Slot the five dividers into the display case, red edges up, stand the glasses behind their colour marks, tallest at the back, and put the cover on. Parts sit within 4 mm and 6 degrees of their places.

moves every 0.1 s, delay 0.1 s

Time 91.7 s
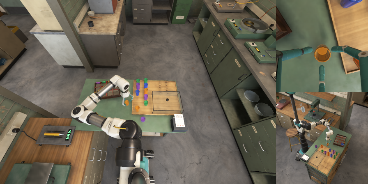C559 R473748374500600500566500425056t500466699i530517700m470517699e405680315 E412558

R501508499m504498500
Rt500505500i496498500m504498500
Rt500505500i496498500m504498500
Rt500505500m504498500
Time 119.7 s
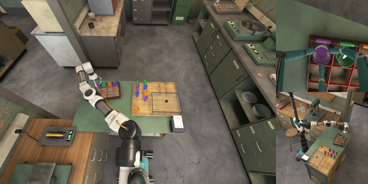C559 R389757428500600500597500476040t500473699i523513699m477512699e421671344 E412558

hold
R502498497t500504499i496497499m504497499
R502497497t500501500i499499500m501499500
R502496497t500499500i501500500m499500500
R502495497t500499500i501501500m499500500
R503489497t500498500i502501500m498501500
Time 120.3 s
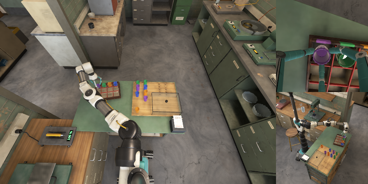C559 R389757429500600500597500476042t500472699i524513700m476513699e421672344 E412558

R504481497t500500499i500500499m500500499
R512471496t500497500i502501500m498501500e496485499
R522464493t500495500i504503500m496503500
R539465488t500496501
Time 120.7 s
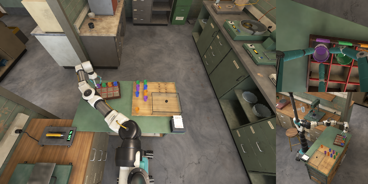C559 R389752428500600500597500476045t500471699i525514699m475513699e420669342 E412558

R555471484i503502500
R566480482
R571488481e490499487
R573493481e494499491
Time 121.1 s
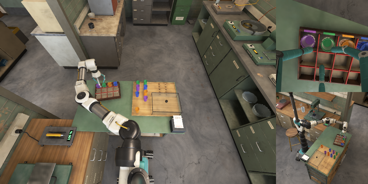C559 R404743425499600500597501476054t500466700i529517699m471516699e412665334 E412558

R573496480
R573498481
R573499481
R573499481
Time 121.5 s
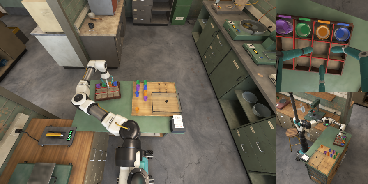C559 R427741419499600501597501476054t500467700i529517699m471516699e409664330 E412558

R573499481
R573498481e511504516
R573498481e514503520
R573498482e517502524
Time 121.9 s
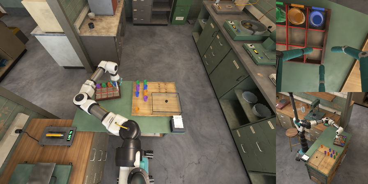C559 R450742414500600501597501476054t500467700i529517699m471516699e411666332 E412558

R573499482
R573499482
R572499481
R569500482
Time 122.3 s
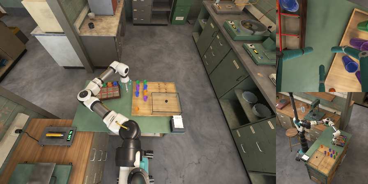C559 R473742408500600500597500476054t500467700i529517699m471516699e416666339 E412558

R564502483
R551507487
R537510490
R522509493
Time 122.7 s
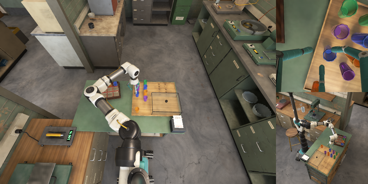C559 R494742403500600500597500476054t500467700i529517699m471516699e423668347 E412558

hold
hold
hold
hold
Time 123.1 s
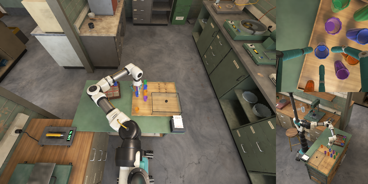C559 R499745401500600500597500476054t500467700i529517699m471516699e426669349 E412558

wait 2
R500499500
hold
R500500500
hold
R500499499
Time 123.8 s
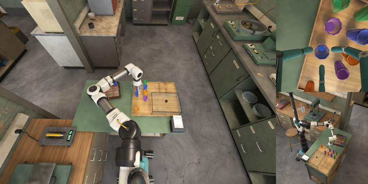C559 R499745402500600500597500476054t500467700i529517699m471516699e425669349 E412558

hold
hold
R501507498
R502516497
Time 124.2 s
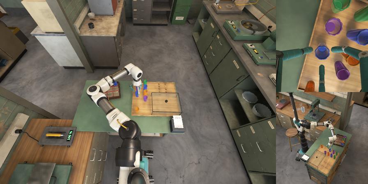C559 R499745402500600500597500476054t500467700i529517699m471516699e425669349 E412558

R502522497
R502522498t500503499i498499500m502499500
R501516498t500506499i496498500m504498500
R501510498t500505500
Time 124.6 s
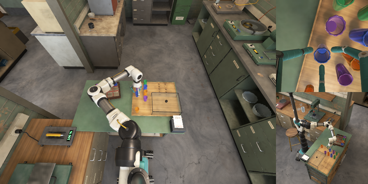C559 R499752401500600500597500476052t500468699i528516699m472516699e426671349 E412558

Rt500504500i496498500m504498500
Rt500504500i496498500m504498500
Rt500504500i496498500
Rt500504500i496498500m504498500
Rt500503499i496497499m504498499
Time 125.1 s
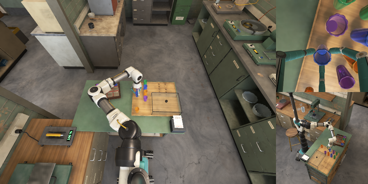C559 R499754401500600500597500476040t500475699i523514700m477513699e426672349 E412558

Rt500509497i488492496m512493496
R501493499t500515495i480488493m520489493
R500484499t500515495i479488492m520488493
R494473501
R482465504i479487493
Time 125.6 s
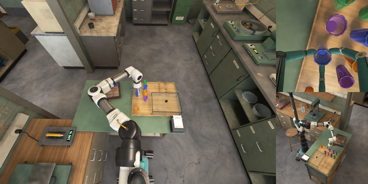C559 R499753401500600500597500476037t500477698i522513699m479512699e426672349 E412558

R468465509
R453470513i480487493m520490494
R443479516
R438486518
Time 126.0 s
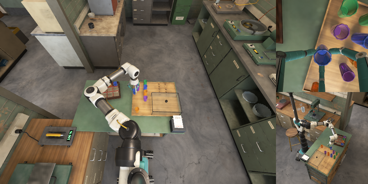C559 R490743404500600500597500476037t500477698i522513699m478512699e421668345 E412558

R436492519
R436495519
R436497519
R436498519
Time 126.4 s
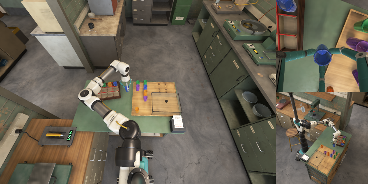C559 R470739411500600500597500476037t500476698i522513699m479512699e415666338 E412558

R437500518
R441502517e497498496
R450505514e499499498
R463509510
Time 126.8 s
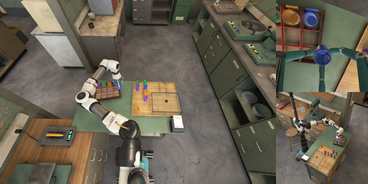C559 R449740417501600500597499476037t500476698i522513699m479512699e412665334 E412558

R476509506
hold
R496502500
hold
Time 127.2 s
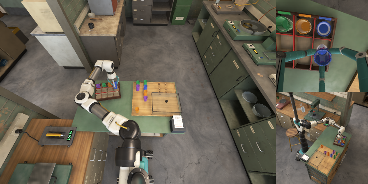C559 R439743420500600500597500476037t500476698i522513699m479512699e412666333 E412558

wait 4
R502498499
hold
hold
R502505498t500510498i483490495m516493495
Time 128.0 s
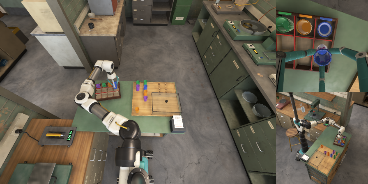C559 R439743420500600500597500476037t500476698i522513699m479512699e412666333 E412558

R502512497t500508499i486492496m514494496
R502520497t500506499i488493496m511495497
R501523498t500506499i489494497m510496498
R501522498t500505499i490495497m508497498
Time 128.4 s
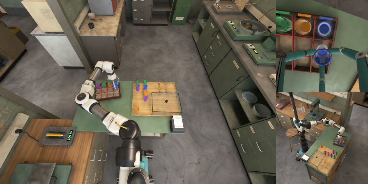C559 R439747420500600500597500476037t500476699i523513699m479513699e412668333 E412558

R501518499t500504499i491495497
R501512498i491496497m508497498
R501507498m507498498
Rt500504499i492496498
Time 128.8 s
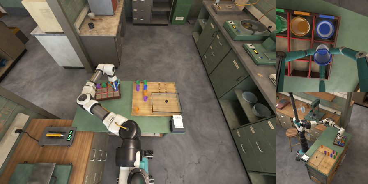C559 R439754420500600500597500476038t500475699i523513699m478513699e413672333 E412558

hold
R501499499m506497498
Rt500503500m506497499
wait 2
R501498499t500502499i496498499m503499499
R501497499t500500499i500500501m500500499
Rt500499500i501500500m499501500
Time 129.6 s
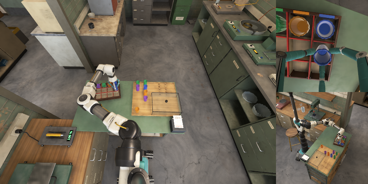C559 R439755420500600500597500476039t500475699i523513699m478513699e413672333 E412558

R501495499t500498500i501501500m499501500
R501487498t500498500i502501499m498501500
R503478497t500497500m498501500
R509471490t500494500i504502500m495503500
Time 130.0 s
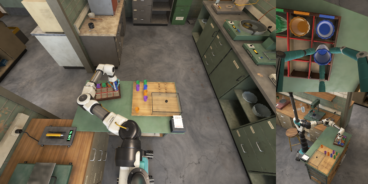C559 R439753420500600500597500476043t500473699i525514699m476514699e413672333 E412558

R517468481
R529472468e492487491
R539480458t500499501
R546488451m499500501
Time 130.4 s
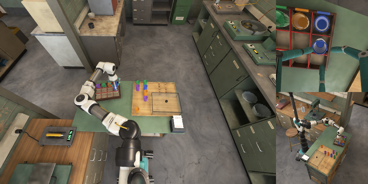C559 R443744415500600500597500476053t500467699i528516699m472517699e410668331 E412558

R549494448t500499500i501501500
R549497447
R550498447
R550499447
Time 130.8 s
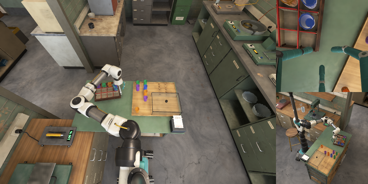C559 R458742400500600501597501476055t500466699i529517699m470517700e407666325 E412558

R550499447
R549499447
R549499447
R550499447
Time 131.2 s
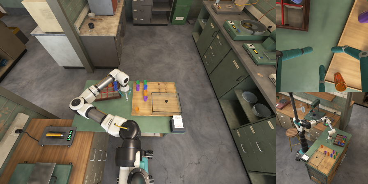C559 R473742383500600501597501476055t500466699i529517699m470517700e406668324 E412558

R549499448
R547501450
R542503454
R534507463
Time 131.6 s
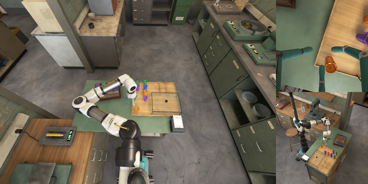C559 R489742367500600501597500476055t500466699i529517699m470517700e408670328 E412558

R525510473
R515509484
hold
hold
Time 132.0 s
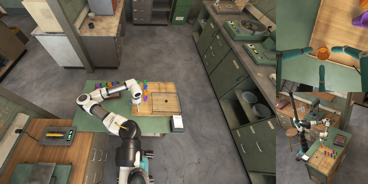C559 R498745357500600501597500476055t500466699i529517699m470517700e412672333 E412558

hold
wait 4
R501500499
hold
hold
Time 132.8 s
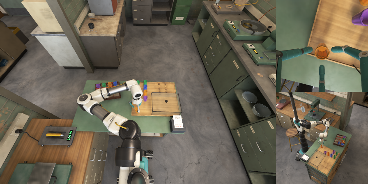C559 R498745356500600500597500476055t500466699i529517699m470517700e412672333 E412558

hold
R501507498
R501516497
R501522497
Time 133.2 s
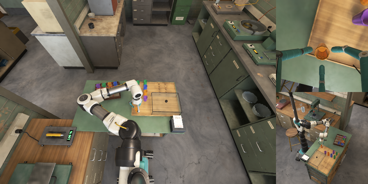C559 R498747356500600500597500476055t500466699i529517699m470517700e412673333 E412558

R501522498t500502500i498499500m503498499
R501516499t500504500i496498500m505497499
R501509499t500504500m505498500
Rt500504500i496498500m504498500
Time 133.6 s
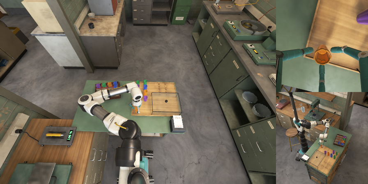C559 R498754356500600500597500476049t500469699i527516699m474515699e412675333 E412558

Rt500504500i497498500m504498500
Rt500504500i497498500m504498500
R501499499t500504500i496498500m504498500
Rt500504500i501500500m499500500
Rt500503499i496498499m504497499
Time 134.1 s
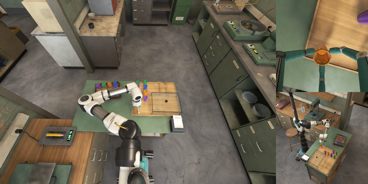C559 R498754356500600500597500476041t500474699i524514699m478513700e412675333 E412558

Rt500508497i488493496m513493496
Rt500514496i480488494m521488493
R501493499t500515496i479488493m522487492
R501482499i479490493
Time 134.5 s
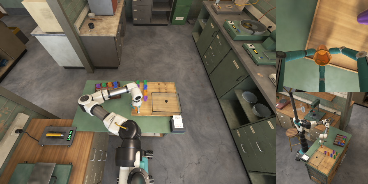C559 R498754356500600500597500476038t500476698i523512699m478513699e412675333 E412558

R496469503i480490494
R487457510m522488492
R475453520
R462457529e483482477
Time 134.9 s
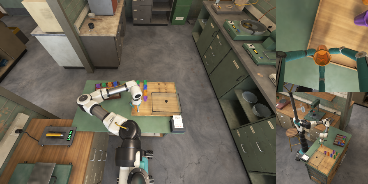C559 R497747357500600500597500476037t500476698i522512699m478512699e411672332 E412558

R453466537
R447475542
R445483544
R443489545i479491493
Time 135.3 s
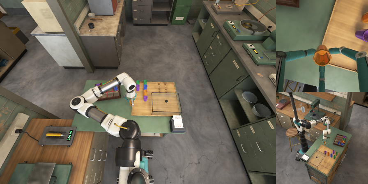C559 R484735369500600500597500476037t500476698i522512699m478513699e406666324 E412558

R443493546
R442496546
R442497546
R442498546
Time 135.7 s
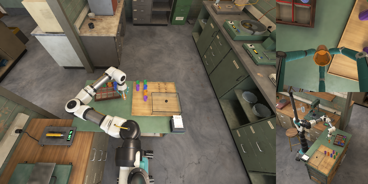C559 R465732384501600499597499476037t500476698i522513699m478513699e403663319 E412558

R442498546
R443498546
R443499546
R443500546
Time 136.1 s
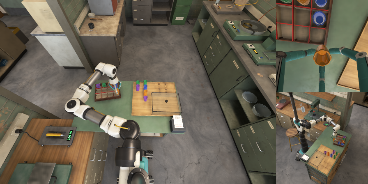C559 R446732399501600499597499476037t500476698i522513699m478513699e404662320 E412558

R446506543
R452516538
R465524528
R480529516
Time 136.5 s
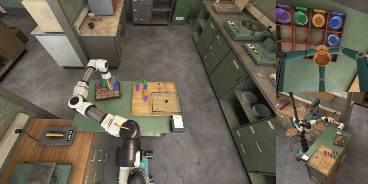C559 R428734414501600499597499476037t500476698i522513699m478513699e407663326 E412558

R493525506
R499515500
hold
hold
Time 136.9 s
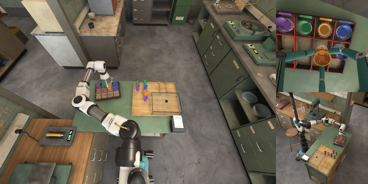C559 R423743418500600500597499476037t500476698i522513699m478513699e409667328 E412558

hold
hold
Ri479492493m522489492
hold
hold
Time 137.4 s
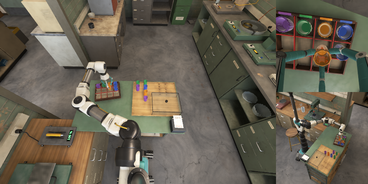C559 R423743418500600500597500476037t500476698i522513699m478513699e409667328 E412558

hold
R501504499t500509498i483493495m519491494
R501512499t500507498i486495496m516493495e505505508
R501519499t500505499i489496497m514494496
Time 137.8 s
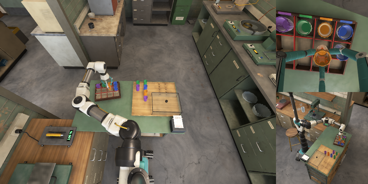C559 R423744418500600500597500476037t500476698i522514699m478513699e409667328 E412558

R501522499t500504500i490496498m513495497
R501521498t500503500i491497498m512495497
R501518499i492497498m511496497
R502513499t500503499i492498498m510496497
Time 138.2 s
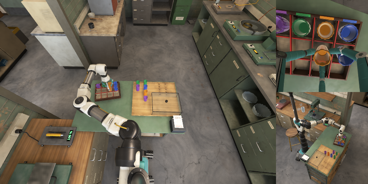C559 R423751418500600500597500476038t500475699i522514699m478513699e409670328 E412558

R501507499
Rt500502499i493498498
Rm509496498
R501499498
Ri493498499
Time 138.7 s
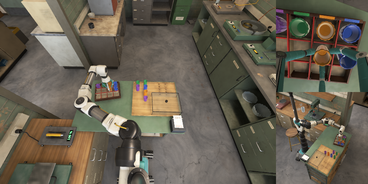C559 R423754418500600500597500476039t500475699i523514699m478513699e410672328 E412558

hold
Rm509497498
Rt500501500i496499499m504498499
R501498499t500501500i500500499m499500500
R501497499t500499500i501501500
R501496499t500498500i501501500m499501500
R502491499t500497500i502501500m499501500
R502482498t500497500i502501500m498501500
R506473499500499500500t500494500i504502500m495503500
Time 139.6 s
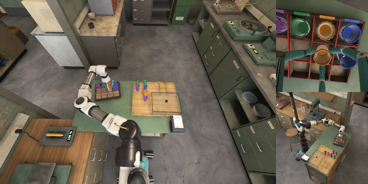C559 R423754418500600500597500476043t500473699i525515699m476514699e410672328 E412558

R513465501500498500500
R527464506500497500500
R544468510500496500500t500499500m499500500e513485524
R557476514500495500500
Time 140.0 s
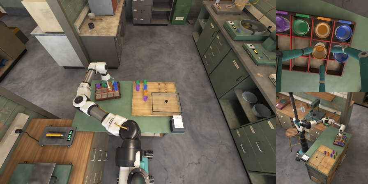C559 R426744419500600500597500478054t500467699i528517699m471517699e410668329 E412558

R565484516500494500500
R568490516500494500500i501500500
R569494516500494500500
R569496516500494500500
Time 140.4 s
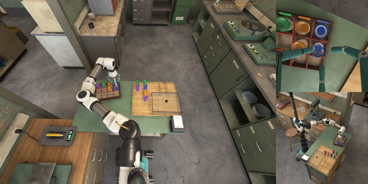C559 R445738424500600500599500484054t500467699i529517699m471517699e415665338 E412558

R569498516500493500500e535501537
R569498516500493500500
R569498516500493500500
R569498517500494500500
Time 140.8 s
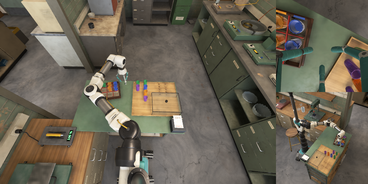C559 R467738429500600500600500491054t500467699i529517699m471517699e425665349 E412558

R569499517501494500500
R566502516501494500500
R562506514501494500500
R549513510
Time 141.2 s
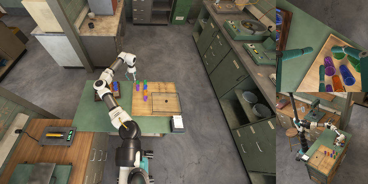C559 R488738435500600500600500498054t500467699i529517699m471517699e438665359 E412558

R531519506
R514519502
R504512500500499499500
hold
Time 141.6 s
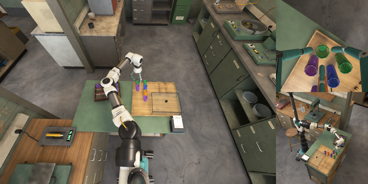C559 R500744438499600500600501501054t500467699i529517699m471517699e447667364 E412558

hold
hold
R501499498
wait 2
R501499498
hold
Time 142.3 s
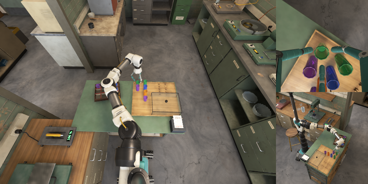C559 R501745438500600500600500502054t500467699i529517699m471517699e447668364 E412558

hold
R501508497
R501517496500500501500e507503503
R501523496e507505502
R501522496t500502500i498499500m502499500e508506503
R501516498t500504500i496498500m504498500e508508502
